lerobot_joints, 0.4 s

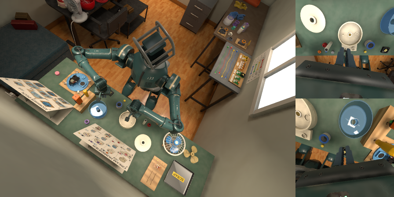R joints 96 53 -88 125 -83 94 38, 358 -181 192, -1 0 -100, 57 -82 -1, 8. L joints 94 33 -79 116 -80 101 70, 366 94 230, -1 1 -100, -25 -97 0, 8. Torso joints 383. Base. Camera 669 187 1273, -42 -6 -91, -51 84 18
{"right_j1.pos": 95.6, "right_j2.pos": 52.5, "right_j3.pos": -87.5, "right_j4.pos": 125.1, "right_j5.pos": -82.6, "right_j6.pos": 93.6, "right_j7.pos": 38.0, "right_grip.pos": 7, "left_j1.pos": 94.1, "left_j2.pos": 33.3, "left_j3.pos": -78.9, "left_j4.pos": 116.3, "left_j5.pos": -80.3, "left_j6.pos": 100.9, "left_j7.pos": 69.9, "left_grip.pos": 7, "t1.pos": 383.0, "forward.pos": 0.0, "left.pos": 0.0, "turn_left.pos": 0.0}

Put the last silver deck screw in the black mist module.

{"right_j1.pos": 95.6, "right_j2.pos": 52.4, "right_j3.pos": -87.5, "right_j4.pos": 125.0, "right_j5.pos": -82.6, "right_j6.pos": 93.7, "right_j7.pos": 38.0, "right_grip.pos": 6, "left_j1.pos": 94.1, "left_j2.pos": 33.4, "left_j3.pos": -78.9, "left_j4.pos": 116.3, "left_j5.pos": -80.4, "left_j6.pos": 100.9, "left_j7.pos": 69.8, "left_grip.pos": 6, "t1.pos": 383.0, "forward.pos": -2.5, "left.pos": -70.4, "turn_left.pos": -5.6}
